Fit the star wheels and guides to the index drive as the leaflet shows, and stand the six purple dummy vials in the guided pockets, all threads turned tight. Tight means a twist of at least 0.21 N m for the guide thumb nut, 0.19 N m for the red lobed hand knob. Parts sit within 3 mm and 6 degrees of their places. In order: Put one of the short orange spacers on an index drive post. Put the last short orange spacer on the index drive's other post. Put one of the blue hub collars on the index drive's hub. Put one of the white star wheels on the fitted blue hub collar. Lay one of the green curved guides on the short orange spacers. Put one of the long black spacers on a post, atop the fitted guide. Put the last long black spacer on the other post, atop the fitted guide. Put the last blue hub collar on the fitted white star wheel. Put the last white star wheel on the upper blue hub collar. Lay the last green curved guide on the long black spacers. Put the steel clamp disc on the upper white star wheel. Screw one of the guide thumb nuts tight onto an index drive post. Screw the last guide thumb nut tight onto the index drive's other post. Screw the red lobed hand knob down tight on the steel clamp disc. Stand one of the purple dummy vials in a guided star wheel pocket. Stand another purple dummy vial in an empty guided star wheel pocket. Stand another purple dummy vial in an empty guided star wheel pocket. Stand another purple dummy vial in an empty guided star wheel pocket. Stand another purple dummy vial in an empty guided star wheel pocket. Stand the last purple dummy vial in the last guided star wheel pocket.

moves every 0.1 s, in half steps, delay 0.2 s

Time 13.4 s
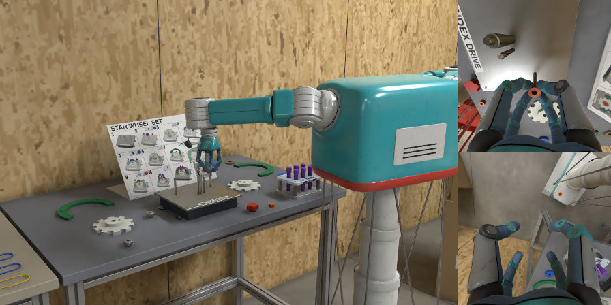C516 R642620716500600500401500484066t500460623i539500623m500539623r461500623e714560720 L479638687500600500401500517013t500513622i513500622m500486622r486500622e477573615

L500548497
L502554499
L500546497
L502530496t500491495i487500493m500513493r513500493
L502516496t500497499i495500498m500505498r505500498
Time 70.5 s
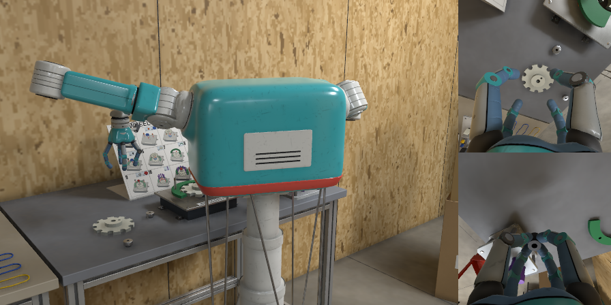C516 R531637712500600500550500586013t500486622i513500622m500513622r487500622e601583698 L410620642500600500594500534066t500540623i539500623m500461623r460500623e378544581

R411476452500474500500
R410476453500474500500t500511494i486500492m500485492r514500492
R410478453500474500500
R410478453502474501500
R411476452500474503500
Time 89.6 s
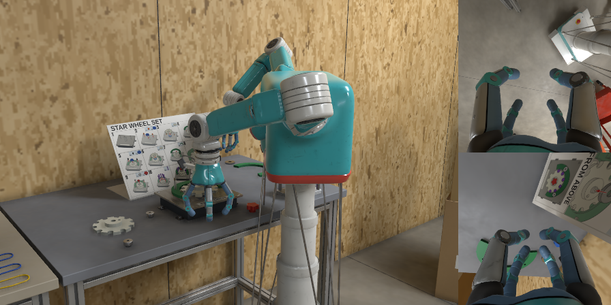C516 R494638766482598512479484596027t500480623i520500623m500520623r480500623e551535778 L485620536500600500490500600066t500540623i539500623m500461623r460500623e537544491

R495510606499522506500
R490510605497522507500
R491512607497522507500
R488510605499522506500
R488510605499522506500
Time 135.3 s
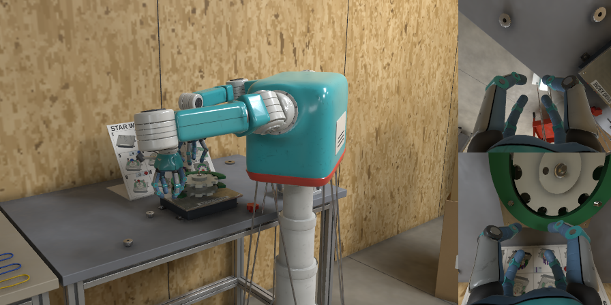C516 R467631697500600501401500511056t500465623i535500623m500534623r466500623e510574752 L453630599500600500443500582038t500525623i526500623m500474623r475500623e456567527

R551514588500498500500
R551512588
R550512589499498498500
R549514588
R550514587500496500500
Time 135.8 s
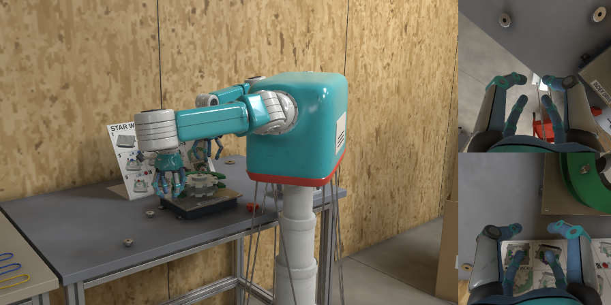C516 R479635720500600500400500510057t500465623i536500623m500535623r465500623e531574769 L453630599500600500443500582038t500525623i526500623m500474623r475500623e456567527

R551512588e581478534
R550512589502498499500e580474529
R550512589
R545514590499498498500
R539512591
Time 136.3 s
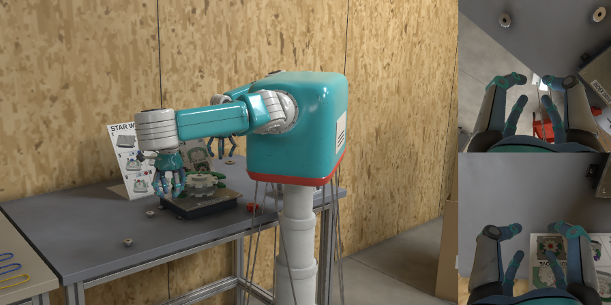C516 R493640746500600500400500507057t500465623i536500623m500535623r465500623e553568778 L453630599500600500443500582038t500525623i526500623m500474623r475500623e456567527

R534514595500498500500
R526514597
R517514598500498500500
R509514601
R501512602502498499500
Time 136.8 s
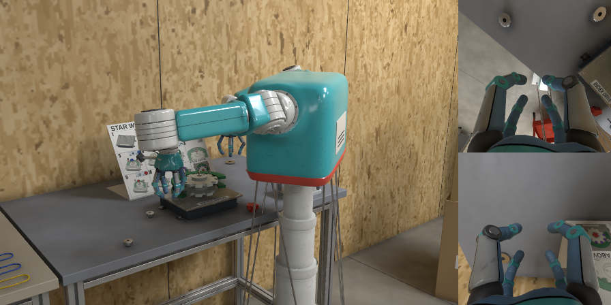C516 R500644773500600500400500505057t500465623i536500623m500535623r465500623e567565780 L453630599500600500443500582038t500525623i526500623m500474623r475500623e456567527

R495512600502496499500
R491514598
R490514596500498500500e472516497
R491518591
R491522579
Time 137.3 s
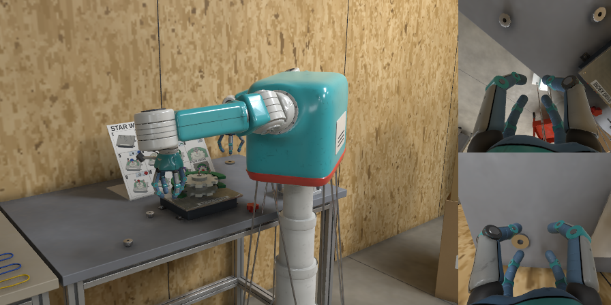C516 R497649800500600499400500503057t500465623i536500623m500535623r465500623e563569780 L453630599500600500443500582038t500525623i526500623m500474623r475500623e456567527

R495528548
R500526519
R502516503
R502506499
hold
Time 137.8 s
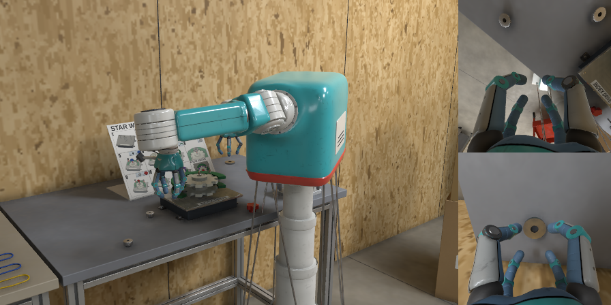C516 R496655809500600500400500503057t500465623i536500623m500535623r465500623e557575779 L453630599500600500443500582038t500525623i526500623m500474623r475500623e456567527

R500498500500498500500
hold
hold
hold
R503508498
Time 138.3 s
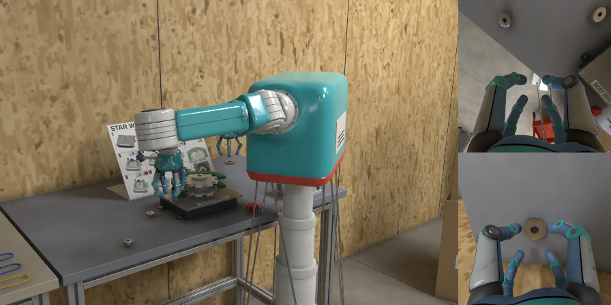C516 R496655809500600500400500502057t500465623i536500623m500535623r465500623e557575779 L453630599500600500443500582038t500525623i526500623m500474623r475500623e456567527

R504522495
R507534496
R505538497
R502530499
R502518499t500504500i496500500m500496500r504500500
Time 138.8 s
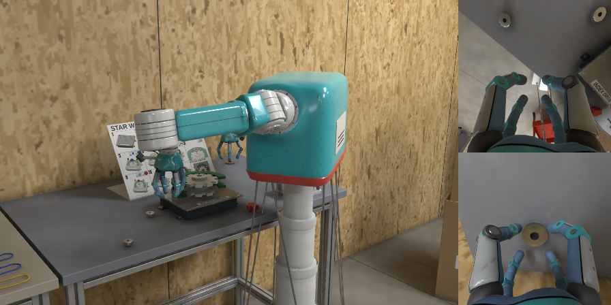C516 R497663808500600500400500502057t500465623i536500623m500535623r465500623e556579778 L453630599500600500443500582038t500525623i526500623m500474623r475500623e456567527

R502508499t500512500i488500500m500488500r512500500
R502502499m500488500r512500500
R503502501t500503499i496500499m500495499r505500499
Rt500512494i482500492m500480491r519500491
Rt500523487i467500480m500466479r534500479
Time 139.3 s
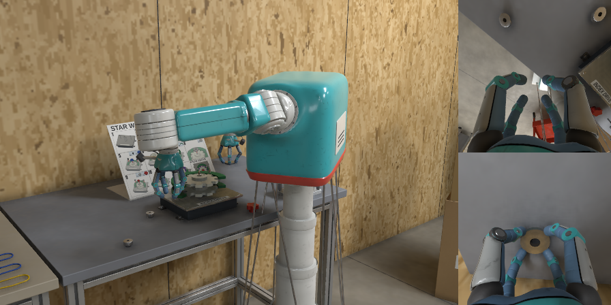C516 R497665808500600500400500502043t500472623i529500623m500529623r472500624e555581777 L453630599500600500443500582038t500525623i526500623m500474623r475500623e456567527

Rt500528483i461500473m500460472r539500472
R503498498t500527484i462500474m500461474r538500474
R502488499i463500476m500462476r537500475
R502478499t500526485
R502474499t500521488
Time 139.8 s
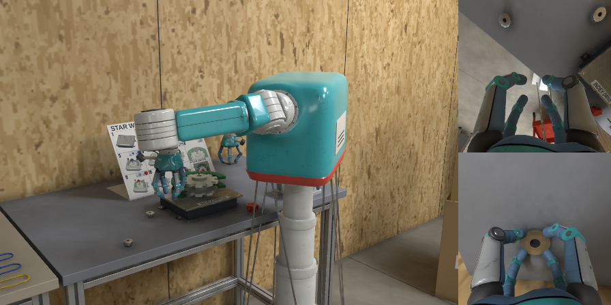C516 R497664808500600500400500502031t500479619i524500621m500523620r476500621e555581777 L453630599500600500443500582038t500525623i526500623m500474623r475500623e456567527

R500476500t500508498i485500493m500484492r517500492
R500482500t500483511i517500512m500517512r483500512
Rt500486509m500517511r483500511
Rt500487507
Rr492500502
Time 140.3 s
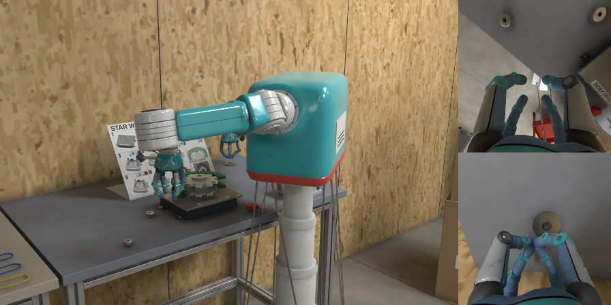C516 R497660808500600500400500502024t500481622i518500622m500518622r482500622e557578778 L453630599500600500443500582038t500525623i526500623m500474623r475500623e456567527

R502488499t500489501i512500501m500511501r488500501
R502476499t500487500i514500500m500514500r486500500
R501464502t500489500
R501458502
R500472500500498500500
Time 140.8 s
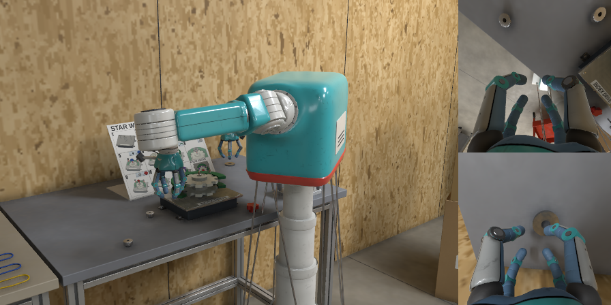C516 R497655809500600500400500502054t500466623i534500623m500533623r467500623e558576779 L453630599500600500443500582038t500525623i526500623m500474623r475500623e456567527

R502498499
R503510501500500500500
R503508501
R500502500
R500500500
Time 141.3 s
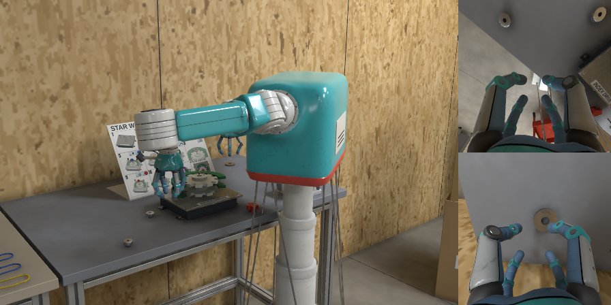C516 R497655809500600500400500502057t500465623i535500623m500535623r465500623e558575779 L453630599500600500443500582038t500525623i526500623m500474623r475500623e456567527

hold
R502498499
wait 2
R502506485500492500500
R502516470500486500500
R501528464500482500500
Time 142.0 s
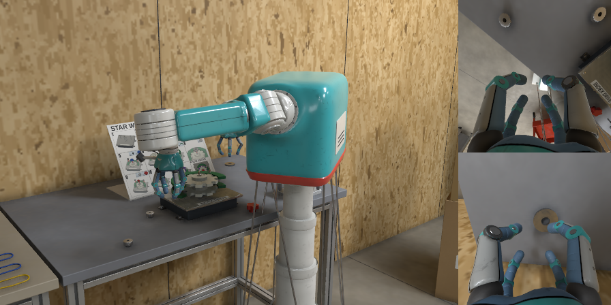C516 R497656807500600500400500499057t500465623i535500623m500535623r465500623e558575779 L453630599500600500443500582038t500525623i526500623m500474623r475500623e456567527

R502538466500482500500
R502536477
R501526490t500505500i496500500m500496500r504500500
R502514499t500512500i488500500m500488500r512500500
Ri488500500m500488500r512500500
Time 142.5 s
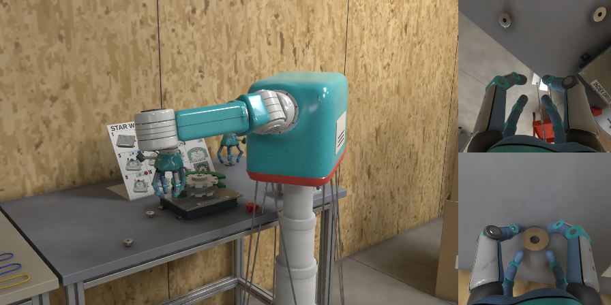C516 R497664801500600500401500488057t500465623i535500623m500535623r465500623e559579778 L453630599500600500443500582038t500525623i526500623m500474623r475500623e456567527

R503502501500498500500t500504498i494500498m500493498r507500498
Rt500514493i480500491m500479491r521500490
Rt500525486i467500480m500465479r535500479
Rt500529483i462500474m500461474r539500473
R502498499m500461474
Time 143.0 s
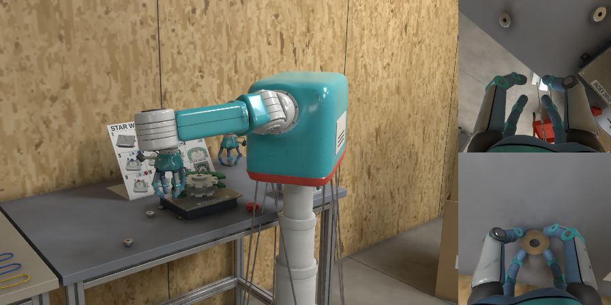C516 R497665801500600500401500488040t500474622i526500622m500527622r473500622e559580778 L453630599500600500443500582038t500525623i526500623m500474623r475500623e456567527

R502488499
R502478499
R500472500
R500474500
R500480500
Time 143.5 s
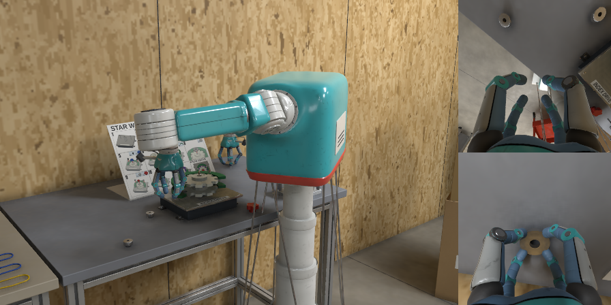C516 R497663801500600500401500487038t500475622i525500622m500527622r474500622e559578779 L453630599500600500443500582038t500525623i526500623m500474623r475500623e456567527

R502488499
hold
hold
hold
R501484490500498500500
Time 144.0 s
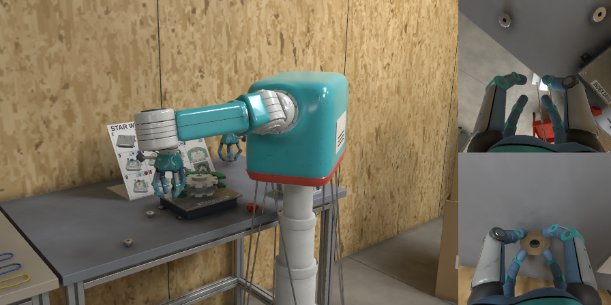C516 R497660801500600500401500488038t500475622i525500622m500527622r474500622e560577779 L453630599500600500443500582038t500525623i526500623m500474623r475500623e456567527

R500472474500492500500
R499468446500480500500
R500472417500470500500e512472504
R499472401500466500500
R497472395498464501500
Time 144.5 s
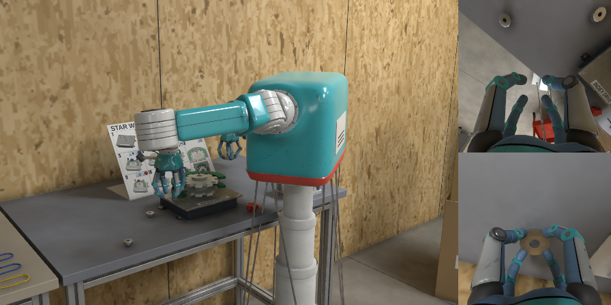C516 R497655790500600500403500474038t500475622i525500622m500527622r474500622e563572780 L453630599500600500443500582038t500525623i526500623m500474623r475500623e456567527

R496472396498462501500
R494470397500464500500
R491470397500464500500
R487470394498462501500
R484472396498462501500
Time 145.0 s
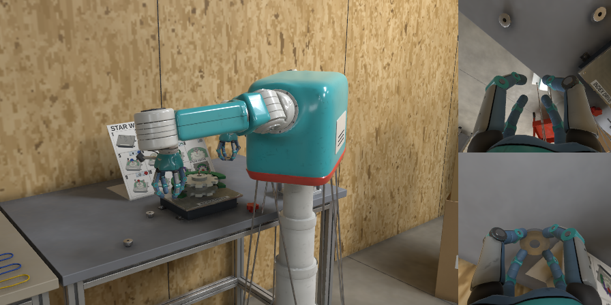C516 R495647758500600501420500440038t500475622i525500622m500527622r474500622e561569780 L453630599500600500443500582038t500525623i526500623m500474623r475500623e456567527

R482472398500464500500e446508489
R478472398500464500500e437506486
R475470397500462500500
R473470398500462500500
R474472400499464498500
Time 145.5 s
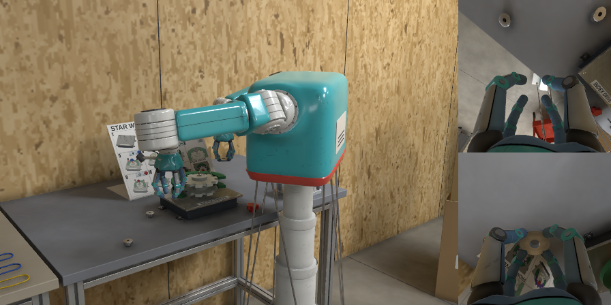C516 R490640733499600501443500418038t500475622i525500622m500527622r474500622e547571776 L453630599500600500443500582038t500525623i526500623m500474623r475500623e456567527

R474472400499464498500
R473472398500464500500
R472472400500464500500
R472470400498464501500
R473470398498462501500
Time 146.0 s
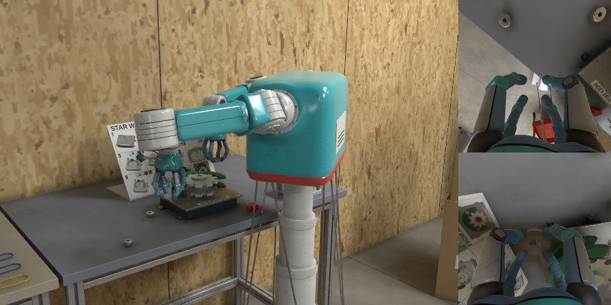C516 R482633706500600501475501403038t500475622i525500622m500527622r474500622e524574765 L453630599500600500443500582038t500525623i526500623m500474623r475500623e456567527

R473472398500462500500
R473472398500464500500
R474472400501464502500e436482418
R475474405501464502500
R479482414500468500500
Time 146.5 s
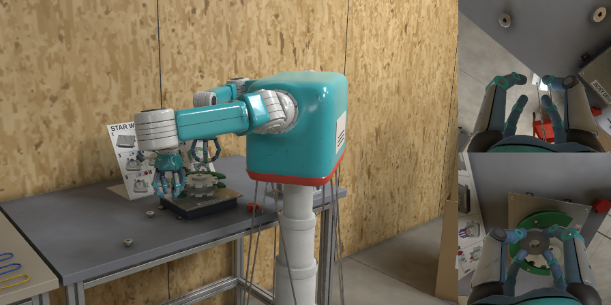C516 R475626678499600501510501400038t500475622i525500622m500527622r474500622e504572744 L453630599500600500443500582038t500525623i526500623m500474623r475500623e456567527

R486500445498480501500
R495516477498492501500
R500516496
R502508499
hold
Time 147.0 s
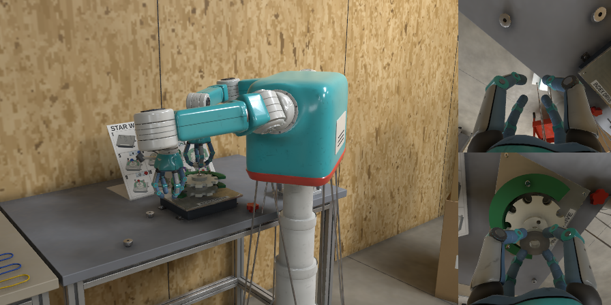C516 R471627666499600500526501403038t500475622i525500622m500527622r474500622e498572733 L453630599500600500443500582038t500525623i526500623m500474623r475500623e456567527

hold
hold
hold
R502498499
R502502499
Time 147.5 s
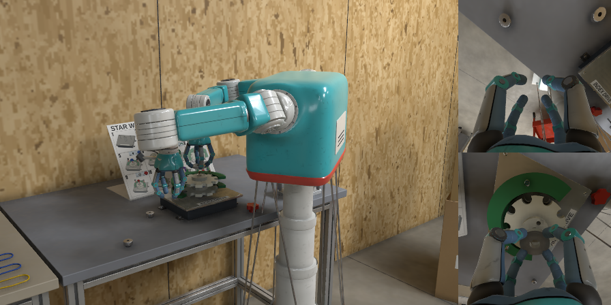C516 R471628666499600500526501403038t500475622i525500622m500527622r474500622e498573733 L453630599500600500443500582038t500525623i526500623m500474623r475500623e456567527

R503512501
R502520503
R501522502
R502520499
R503520498i463499476m499461475r538499475
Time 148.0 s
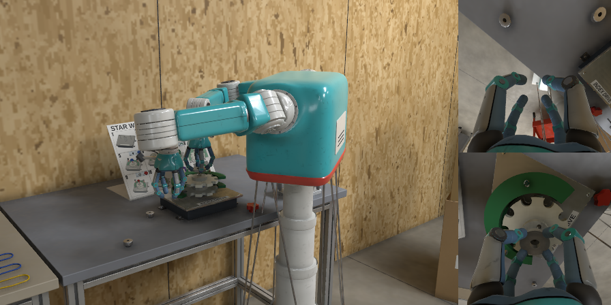C516 R471632666499600500526501403038t500475622i525500622m500527622r474500622e499575733 L453630599500600500443500582038t500525623i526500623m500474623r475500623e456567527

R503514501i463499476m499461475r538499475
Ri463499475m499461474r538499474
R502498499i463499475m499461474r538499474
Ri463499475m499461474r538499474
Ri463499476m499461475r538499475
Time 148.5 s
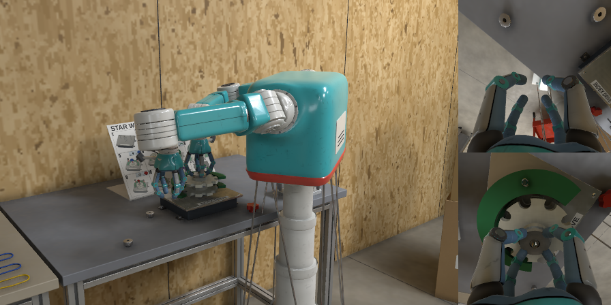C516 R471636666499600500526501403038t500475622i525500622m500526622r474500622e499577733 L453630599500600500443500582038t500525623i526500623m500474623r475500623e456567527

Rt500515493i479499490m499478490r522499490
Rt500501500i499500500m500499500r501500500
Rt500499500i501500500m500501500r499500500
Rt500498500i502500500m500502500r498500500
Rt500497500i503500500m500503500r497500500
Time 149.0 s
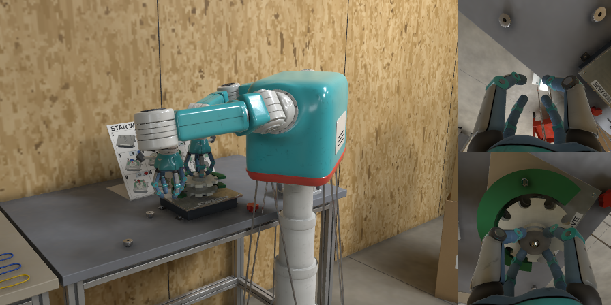C516 R471636666499600500526501403042t500473622i527500622m500528622r472500622e499577733 L453630599500600500443500582038t500525623i526500623m500474623r475500623e456567527

Rt500495500i505500500m500505500r496500500
Rt500494500i506500500r495500500
Ri505500501m500503501
Rt500497501m500502501
Rr499500501
